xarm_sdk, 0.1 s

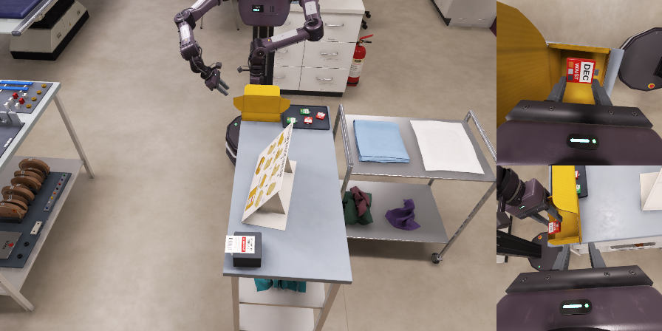R 558 -179 1038, -9 65 -76, 99 0 -12, 35. L 450 -39 930, 24 -5 -97, -97 1 -24, 49. Base. Camera 2145 6 2181, -68 -3 -73, -5 100 1
right.set_servo_cartesian([557.7, -178.9, 1038.0, -171.0, -39.8, 84.0])
right.set_gripper_position(271)
left.set_servo_cartesian([449.9, -38.7, 930.4, -165.9, -2.9, -91.1])
left.set_gripper_position(380)
base.move(0.0, 0.0, 0.0)

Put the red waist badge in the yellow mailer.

right.set_servo_cartesian([557.9, -177.4, 1037.6, -171.0, -39.7, 83.9])
left.set_servo_cartesian([450.9, -37.6, 929.7, -166.0, -2.9, -91.1])
left.set_gripper_position(335)
